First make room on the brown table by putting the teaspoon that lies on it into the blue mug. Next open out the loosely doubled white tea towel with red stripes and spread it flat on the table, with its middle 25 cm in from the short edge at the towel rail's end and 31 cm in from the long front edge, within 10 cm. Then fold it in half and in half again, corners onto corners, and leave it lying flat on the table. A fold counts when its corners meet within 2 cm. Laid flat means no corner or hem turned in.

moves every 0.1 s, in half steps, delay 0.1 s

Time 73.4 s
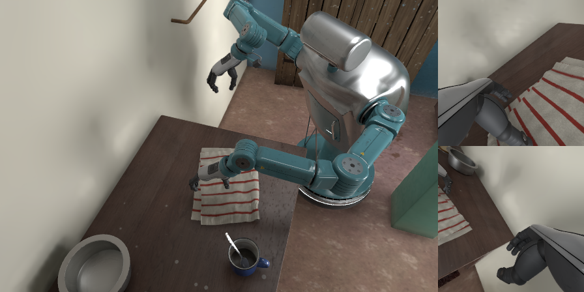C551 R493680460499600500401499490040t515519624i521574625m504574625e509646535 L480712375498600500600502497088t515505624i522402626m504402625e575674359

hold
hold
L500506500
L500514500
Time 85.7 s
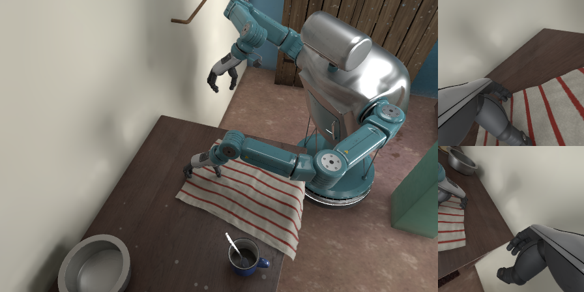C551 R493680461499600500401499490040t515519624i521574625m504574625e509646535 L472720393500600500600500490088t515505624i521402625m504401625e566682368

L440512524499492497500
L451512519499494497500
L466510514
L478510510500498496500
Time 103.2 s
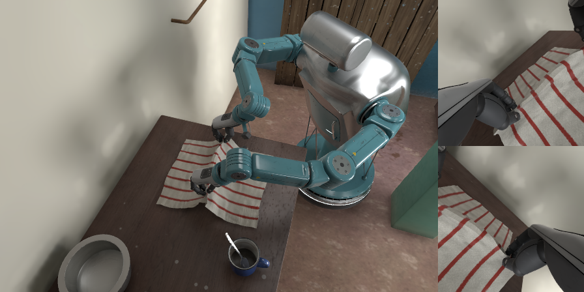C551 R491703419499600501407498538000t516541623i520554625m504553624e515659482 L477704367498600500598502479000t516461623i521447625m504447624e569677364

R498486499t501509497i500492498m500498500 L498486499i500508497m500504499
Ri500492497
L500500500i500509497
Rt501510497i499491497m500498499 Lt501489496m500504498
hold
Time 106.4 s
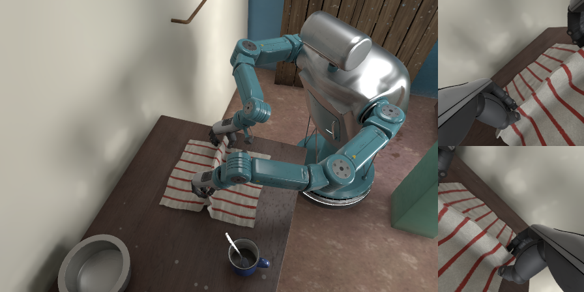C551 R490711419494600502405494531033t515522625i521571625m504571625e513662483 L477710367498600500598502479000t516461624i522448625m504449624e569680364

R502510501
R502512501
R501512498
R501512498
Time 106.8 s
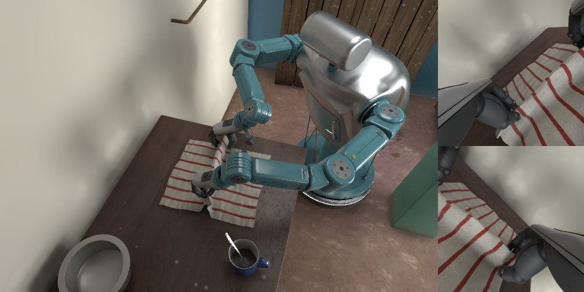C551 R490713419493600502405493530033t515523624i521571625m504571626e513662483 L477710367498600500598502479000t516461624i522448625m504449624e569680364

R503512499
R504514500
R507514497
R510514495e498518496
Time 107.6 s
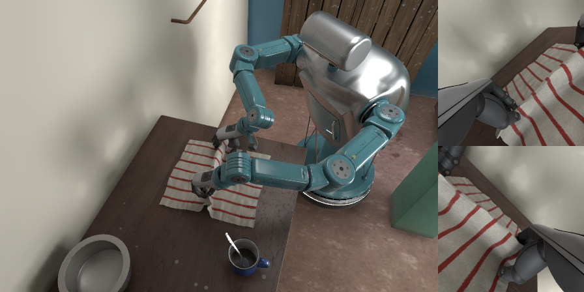C551 R493719418493600502405493530033t515523624i521571625m504571626e512668482 L477710367498600500598502479000t516461624i522448625m504449624e569680364

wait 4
Rt501499500
hold
R500504500
hold
R500506500t501498501
hold
hold
Rt500502500i500497500m500496500
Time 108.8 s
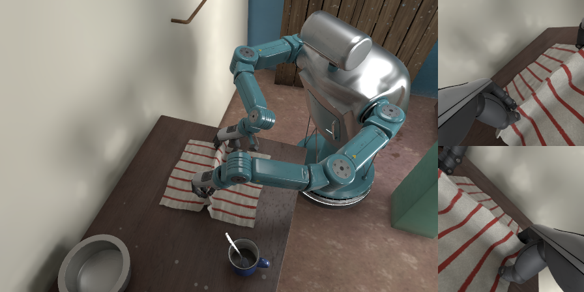C551 R494719418493600502405493530033t515523624i521571625m504571626e512668482 L477709367498600500598502479000t516461624i522448625m504449624e569680364

R497506501t500505500i500496500m500494500
Ri500496500
R493506503t500505500i500496500m500494500
R493506503t500505500i500496500m500494500
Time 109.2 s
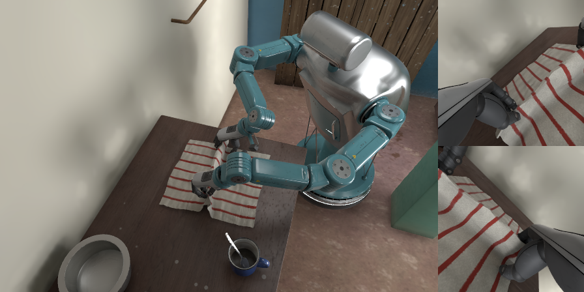C551 R493719418494600501405493530025t515527624i521567625m504566626e512668482 L477710367498600500598502479000t516461624i522448625m504449624e569680364

R493506503i500495500m500494500
R493506503t500504500i500495500m500494500
R493506503t500505500i500495500m500494500
R493506503i500495500m500494500
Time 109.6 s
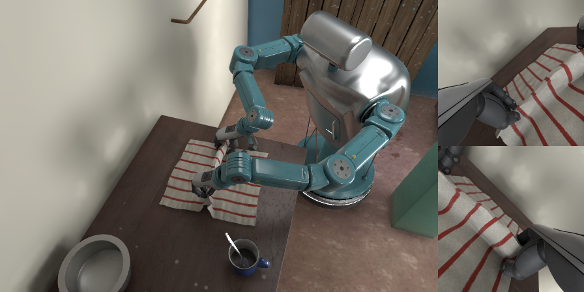C551 R492719418493600501405493530014t515531624i521561625m504558626e512668482 L477709367498600500598502479000t516461624i522448625m504449624e569680364

R493506503t500505500i500495500m500494499
R493506503t500505500i500495500m500494499
R493506503t500505500i500495500m500494500
R493506503t500505500i500495500m500495500
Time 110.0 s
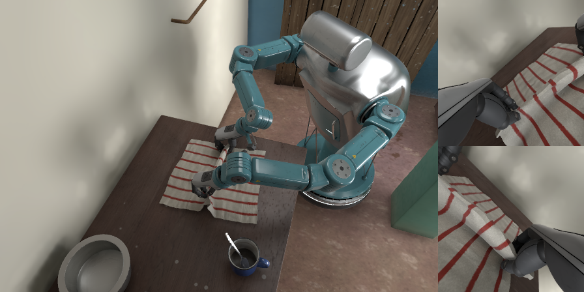C551 R492719418493600502405493530003t515536625i521556626m504551625e511668483 L477709367498600500598502479000t516461624i522448625m504449624e569680364

R494506501t500506500i500494500m500496500
R494506501t501502499i500494499
Rt501505499i500496499
Rt501511497i500495498m501495498
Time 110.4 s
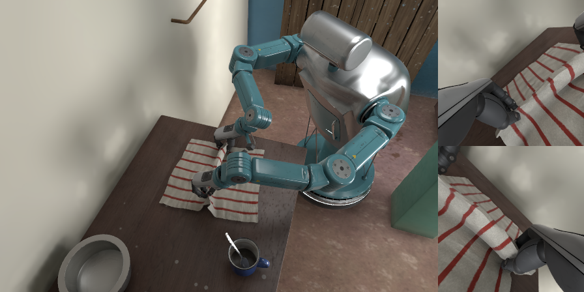C551 R491719419493600502405493530000t514536625i521551626m503549626e511668483 L477709367498600500598502479000t516461624i522448625m504449624e569680364

Rt502516495i499492497m501494497
Rt502519494i499491496m501493496
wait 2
L498500499
R497500501 L498496499
R497492501501500498500 L500488500
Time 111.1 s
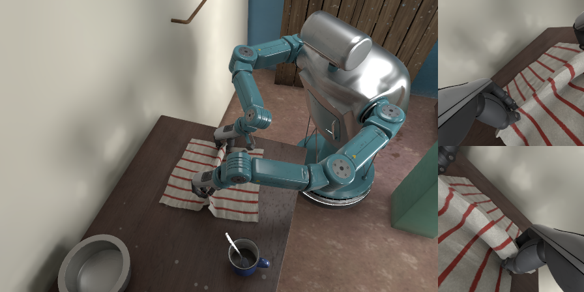C551 R491719419493600502405493530000t515538625i522551626m504549626e511668483 L477709367498600500598502479000t516461624i522448625m504449624e569680364

R500478500499500497500 L500472500
R500466500498500496500 L499458502
R499462502499500494500 L499452502
R499462502499500494500 L497452501
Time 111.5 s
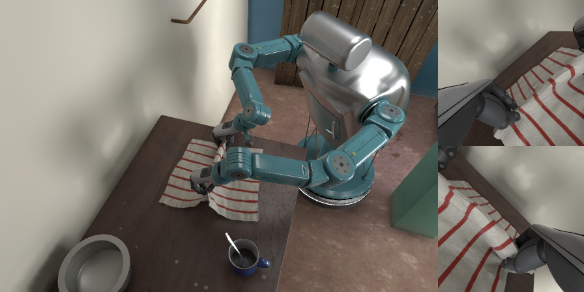C551 R490714419495600501405495530000t515538625i522551626m504549626e511666483 L477703367498600500598502479000t516461624i522448625m504449624e568677365

R500468500498500496500 L498460499
R500476500499500497500e505482503 L499470502
Re504488500 L500486500
hold
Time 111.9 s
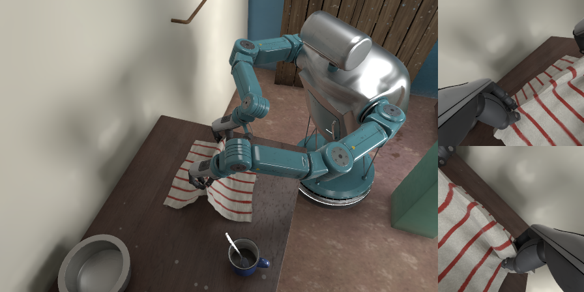C551 R490708419498600500405498530000t515538625i522551626m504549626e512663484 L477695367498600500598502479000t516461624i522448625m504449624e567672368

R500500500
hold
hold
R496494500501498503500 L497494498501500503500
R489486498501498506500 L495484497501498506500e504490498
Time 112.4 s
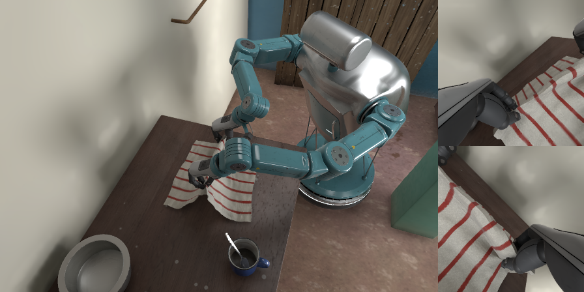C551 R490708419498600501405498530000t515538625i522551626m504549626e512662484 L476695367498600500598502479000t516461624i522448625m504449624e567672368

R482472498503496511500 L492472497503494511500e510488492
R477462500504494517500 L489462495504492517500
R471454501505492519500 L486454496505492519500
R468452499503490521500 L484450495506492520500
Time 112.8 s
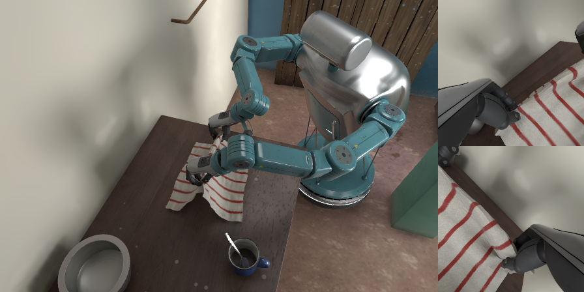C551 R486701419489599503404489526000t515538625i522551626m504549626e514659484 L474688367489599502598511483000t516461624i522448625m504449624e568670367

R463450498503490521500 L480450495505492522500
R462452497505492522500 L478454494504492524500
R459458498504492524500e501496503 L475460494504492524500
R457464497504492524500e496504502 L471464494504492524500
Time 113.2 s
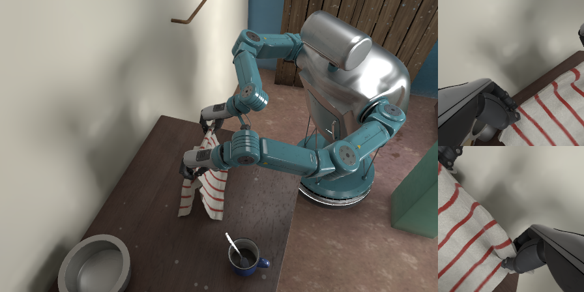C551 R478691418473596505406473519000t515538625i522551626m504549626e516654485 L469678366473596505596528490000t516461624i522448625m504449624e569668366

R452466498502494523500e495506504 L464466494502492523500
R451466496501494524500e498502503 L463466496502494523500
R451468496503494525500e500500504 L463466496503494525500
R453470497503494525500 L464468494503492525500
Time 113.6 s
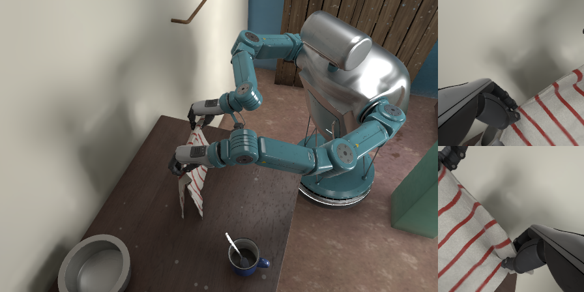C551 R467683418457590505411457514000t515538625i522551626m504549626e515655485 L461670365457590505590543495000t516461624i522448625m504449624e568668368

R455472496502494523500 L464474494502494523500
R457472497503494521500 L467474496503494521500
R469478500501494517500 L478478498502496515500
R479488499500496512500 L485488498501496510500
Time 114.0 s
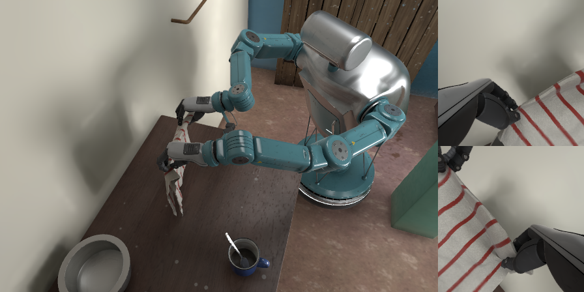C551 R457677417443582505419443509000t515538625i522551626m504549626e515654485 L454664364443582505582557500000t516460624i522448625m504449624e565668371

R488494500 L491492499
hold
L500498500499500502500
hold
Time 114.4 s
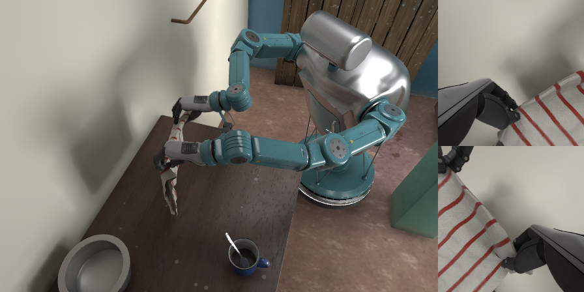C551 R455676417440580504420440508000t515538625i522551626m504549626e515654486 L452663364440580504580560501000t516460624i522448625m504449624e564667373

L501502498
hold
hold
hold
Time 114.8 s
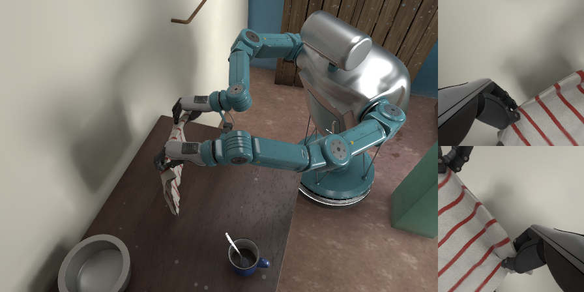C551 R455676417440580504420440508000t515538625i522551626m504549626e515654486 L452663363440580504580560501000t516460624i522448625m504449624e565668372

hold
hold
hold
hold
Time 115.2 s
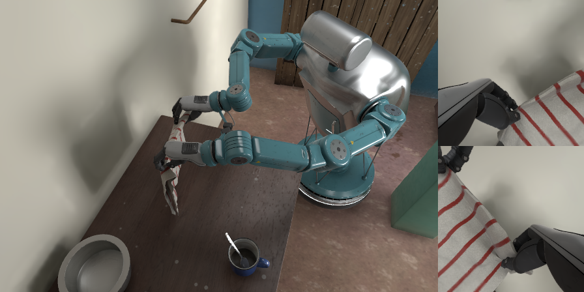C551 R455676417440580504420440508000t515538625i522551626m504549626e515654486 L452663363440580504580560501000t516460624i522448625m504449624e565668372

hold
hold
hold
hold
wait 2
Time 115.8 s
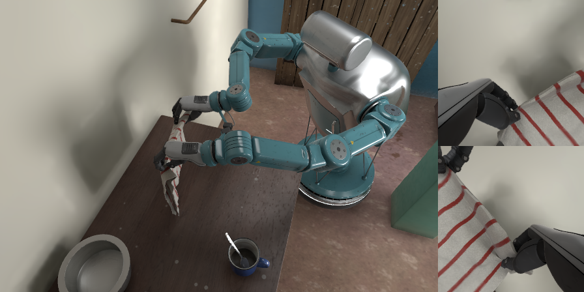C551 R455676417440580504420440508000t515538625i522551626m504549626e515654486 L452663363440580504580560501000t516460624i522448625m504449624e565668372

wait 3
R510502499 L507500500
R520504498 L517502499501500498500
R533506497501500498500 L533506497
R544510497 L544510497501500498500
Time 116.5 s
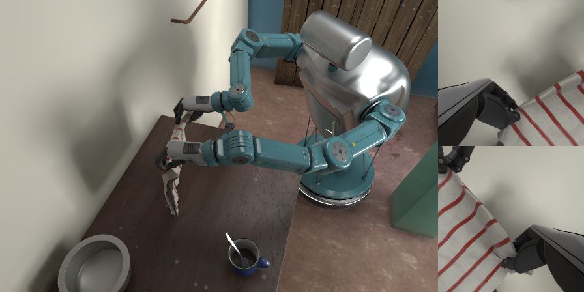C551 R458676417440580504420440508000t515538625i522551626m504549626e515654486 L455663363440580504580560501000t516460624i522448625m504449624e568670367

R553516495502500497500e498510496 L554518496499500497500e552516438
R555524494500500496500e494518494 L557526495500502496500
R557538495500500496500e496518491 L557536495501502494500
R557544495500502496500 L557544495501500494500
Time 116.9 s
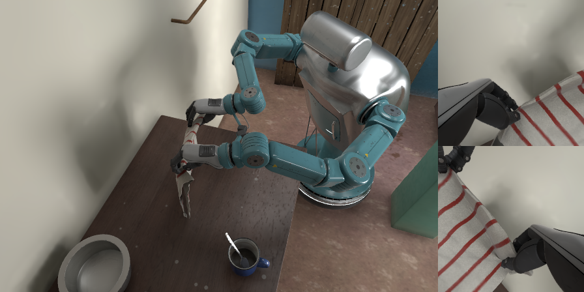C551 R467680416442581504419442508000t515538625i522551626m504549626e514655485 L464667363442581504581558501000t516460624i522448625m504449624e577673358

R556548497500502496500 L557548495499500494500
R554550496500500493500 L556550497499502494500
R552552497 L556552497500502493500
R550550496500500496500 L554554496500500493500
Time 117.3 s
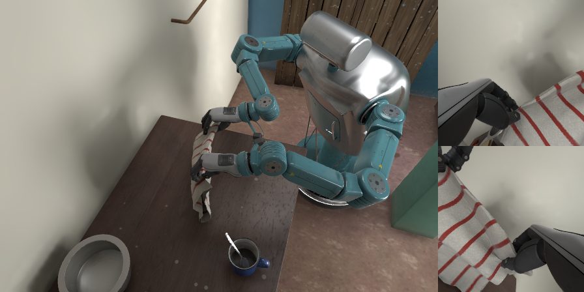C551 R479690415445583504417444508000t515538625i522551626m504549626e515659483 L476676362445583504583555501000t516460624i522448625m504449624e588679349

R547550496500500496500 L553554495500500493500
R544548497499502494500 L552554497501500491500
R542546497 L552554497501500491500
R539542498500500496500 L550554496501500491500
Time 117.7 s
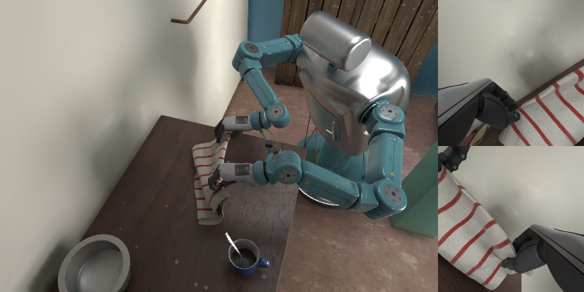C551 R491701414448585504415447509000t515538625i522551626m504549626e516664478 L489689361450586503586550501000t516460624i522448625m504449624e602686343

R534538498 L547550496500500493500
R530534497500500496500e508508486 L544548497500502493500
R525532497500500496500e510502487 L542546497500502493500e543504491
R523528498500500496500e509502489 L540546496500500493500
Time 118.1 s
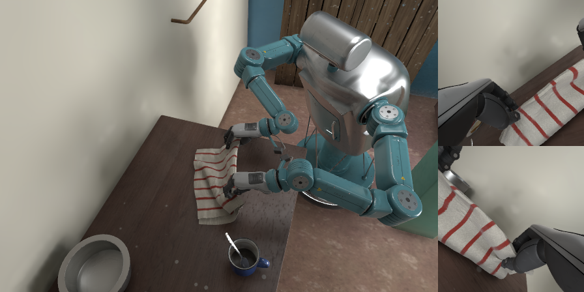C551 R497708414449586504414449508000t515538625i522551626m504549626e517667476 L498699360453588503588547501000t516460624i522448625m504449624e610688341

R522524499e508504491 L539542498500500493500
R519522500499500497500e506508490 L537542497500500493500
R515520498e505506491 L533536497500500493500
R513516498e505506491 L529534499
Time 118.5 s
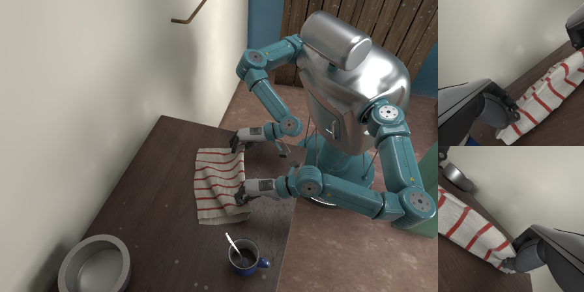C551 R502714413451587504413451508000t515538625i522551626m504549626e518667474 L507708360458591503591542500000t516460624i522448625m504449624e618689340

R510512499e507500493 L526530500500500496500
R510510499 L523526498
R507508500 L517518499499500497500
R504506500 L511512497
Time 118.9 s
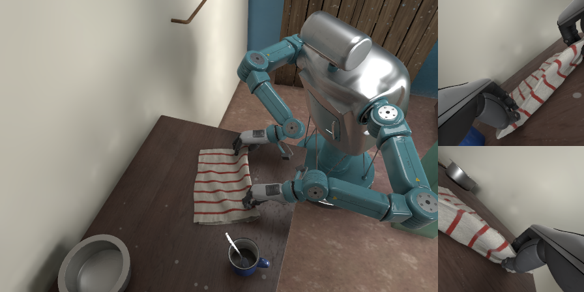C551 R504717413452587504413451508000t515538625i522551626m504549626e520668472 L513715359460592503592540501000t516460624i522448625m504449624e624690340

L506506499
hold
hold
hold
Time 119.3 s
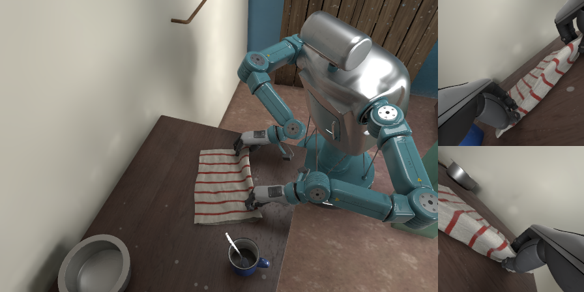C551 R505718413452587504413451508000t515538625i522551626m504549626e520668472 L514717359461592503592539501000t516460624i522448625m504449624e625690340

Rt501514495i499492497m501495497 Lt500491497i499507497m500501499
Rt501504497i499501499m500504498 Lt500499499i499499499m500495500
Rt500493499i500514501m500511498 Lt499508500i499490500m500488501
Rt500489500i499514500m500516500 Lt499512501i499488500m500486501
Rt500488501i500513500m500515501 Li500489500
Rt500493500i500506499m500508500
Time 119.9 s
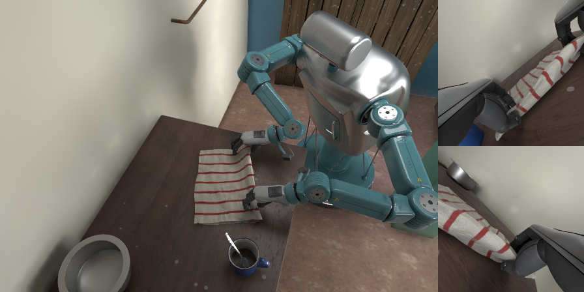C551 R505718413452587504413451508019t515530625i521564626m504564625e520668472 L514716359461592503592539501019t515470624i521436625m504436625e625690340

Ri500502500m500503500 Li500498500
hold
Rt500498500
hold
L500498500
Rt500498501
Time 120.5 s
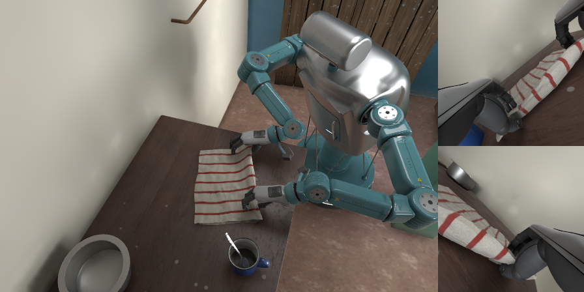C551 R505717413452587504413451508024t515528624i521567626m504567625e520668472 L514716359461592503592539500023t515472624i521434625m504434625e625690340

hold
R501498498 L500498500
R506498499499500497500t500497501 L502494501
R513498498500500493500 L503486499
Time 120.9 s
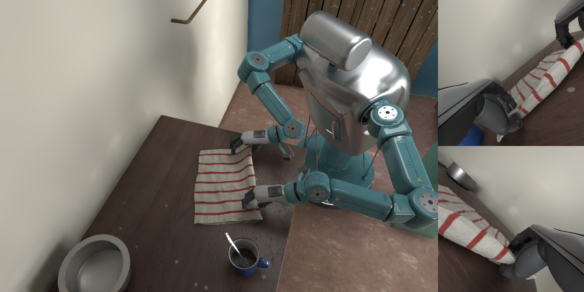C551 R505717413452588504413452508024t515527625i521566626m504567625e520668472 L514716359461592503592539501023t515472624i521434625m504434625e625690340

R522498499500498486500 L506476499
R532500498500498481500t500499500 L508466498
R539498498499498478500t500501500 L510458499
R543496496499498478500t500502499 L510456499
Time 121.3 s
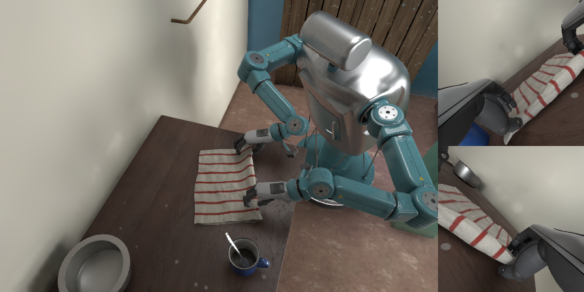C551 R511717413462592503408461508026t515525625i521566626m504567625e520668472 L516710359461592503592539501023t515472624i521434625m504434625e626689339

R537490497498500480500 L509456501
R532480498498500480500e504482500 L506454501
R523464500499500483500e506460509 L502456501
R513446506500498486500e506444518 L498460499501496498500
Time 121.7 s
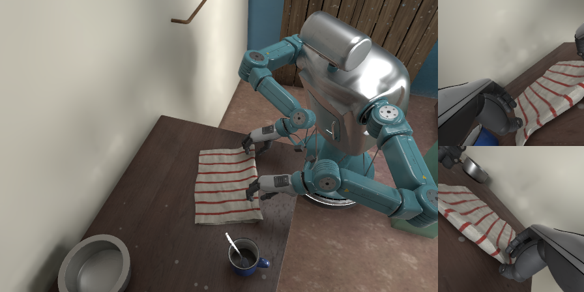C551 R519713412477597502403477507024t515527624i521566626m504567625e521664473 L517700359461592503592539501023t515472624i521434625m504434625e625685339

R503436518500494486500t500494500i500506500m500505500e501426536 L494468499502488497500t500503500i500497500m500497500
R493432538500490486500t500488500i500511500m500511500 L487482499506478494500
R486426557500484486500t500484500i500516500m500516500e484416587 L479490499506472494500
R482426571501480484500t500487500i500512500m500513500e486412606 L475498499507466493500
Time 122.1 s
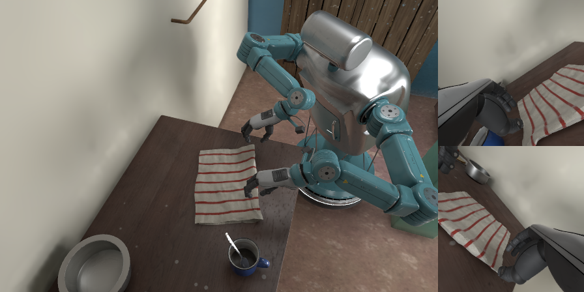C551 R520701418486599500401486502040t515520624i521574626m504574626e520653480 L516695359464593501593536512028t515474624i521432625m504432625e622684339

R479424579502480485500e483434612 L473500498507464493500
R480422582502480485500e476464610 L473500498507464493500
R478426581501480487500i500501500 L473504498507464493500
R481426580501480491500 L473504498507462493500
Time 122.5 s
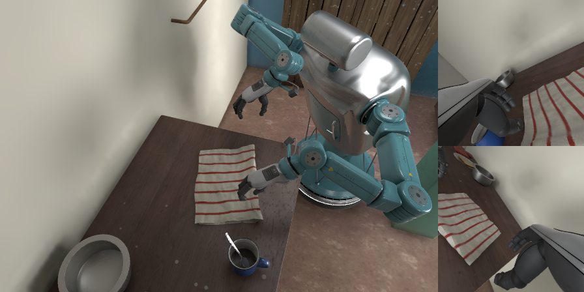C551 R516685434496600499401496487059t515510624i521583626m504584625e516640503 L510695358469595498588529537029t515475624i521431625m504431625e612682341

R483426581501480494500 L476504497507462493500
R483426581502482497500 L477506495507464493500
R483428581503482499500 L477510495508464491500e448486520
R484428582502482501500 L477510495510464492500e450484521
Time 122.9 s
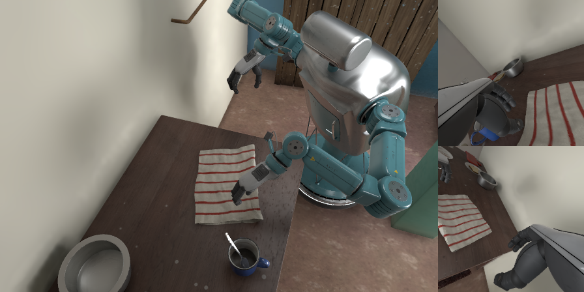C551 R512669451500600500404500473060t515509624i521584626m504584625e513638524 L505696357476597496576522561029t515475624i521431625m504431625e600681344

R484430582500482500500 L477508495507464493500
R482432578500484500500 L477512495507464493500
R485440566502486501500 L479510496507464493500
R491456549502490501500 L480510495507464493500
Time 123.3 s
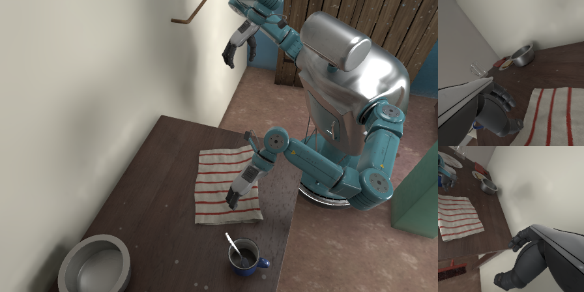C551 R509654468500600499408500461060t515509624i521584626m504584625e514639540 L501699356482598497558513580029t515475624i521431625m504431625e589678349

R495476527501494498500 L478512494507464493500
R497490512 L477512495508464491500
L477510495508464491500
L480508495507466493500
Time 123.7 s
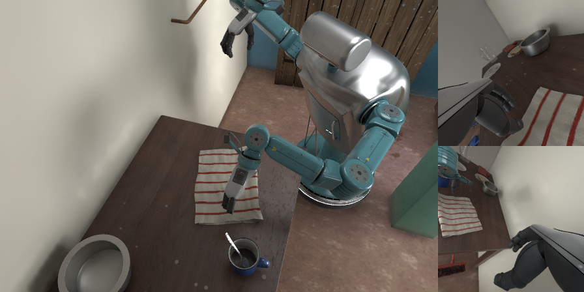C551 R508650474500600500410500457060t515509624i521584626m504584625e516640545 L496701355489599499535505594029t515475624i521431625m504431625e578677356

L483508494505472496500
L488506497504480498500
L494504499501490498500
L497502501501496498500
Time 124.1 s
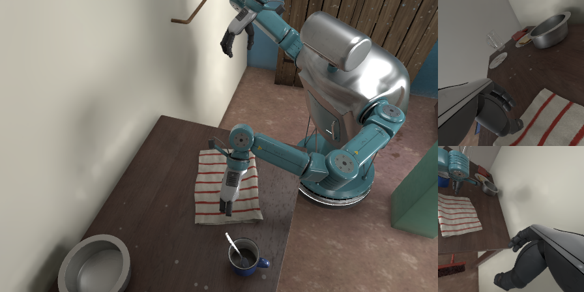C551 R508649474500600500410500457060t515509624i521584626m504584625e516640545 L493702354493600501517500599029t515475624i521431625m504431625e570676363

L500500500
hold
hold
L500512500497500505500
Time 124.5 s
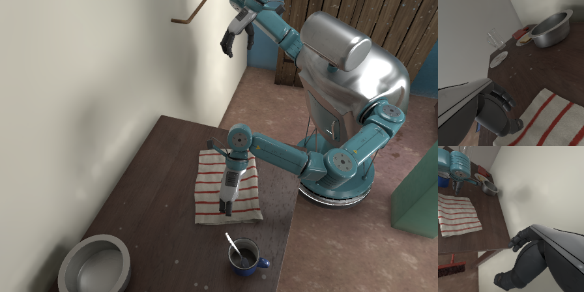C551 R508649474500600500410500457060t515509624i521584626m504584625e516640545 L493702354493600501516500599029t515475624i521431625m504431625e569675364

L500524500495500509500e515512483
L503540499493502512500
L503550502492502514500
L503554502493500512500
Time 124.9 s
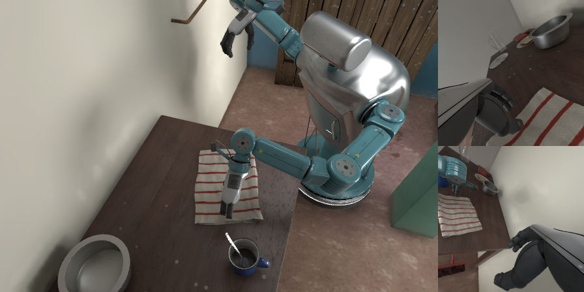C551 R508649474500600500410500457060t515509624i521584626m504584625e516640545 L493708354487599497517505598029t515475624i521431625m504431625e572678361

L502548501495500509500
L502534501
L501520498
hold
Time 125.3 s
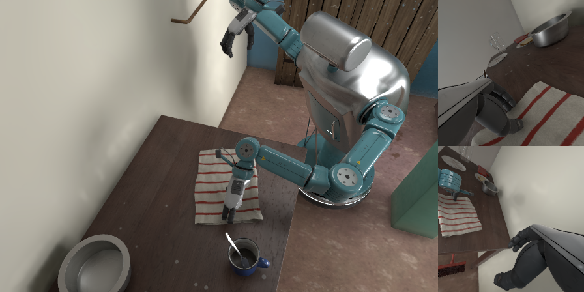C551 R508650474500600500410500457060t515509624i521584626m504584625e516640545 L493717354481598494516509598029t515475624i521431625m504431625e575685358

L500502500
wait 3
L500502500
L500506500
L500510500
